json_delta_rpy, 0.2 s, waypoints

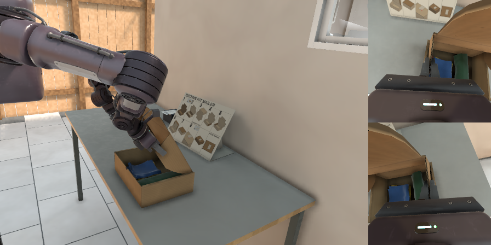R 499 -143 1014, 68 -3 -73, -10 -99 -5, 3. L 499 139 1014, 68 2 -73, 9 -99 5, 3. Base. Camera 76 -923 1461, 52 78 -34, 85 -53 6

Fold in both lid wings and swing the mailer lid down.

{"right": {"position": {"x": -7.4, "y": 1.1, "z": -9.0}, "rotation": {"roll": 0.5, "pitch": -2.9, "yaw": 0.0}, "grip": 0.03}, "left": {"position": {"x": -7.4, "y": -1.1, "z": -9.0}, "rotation": {"roll": 0.0, "pitch": -2.9, "yaw": 0.5}, "grip": 0.03}}
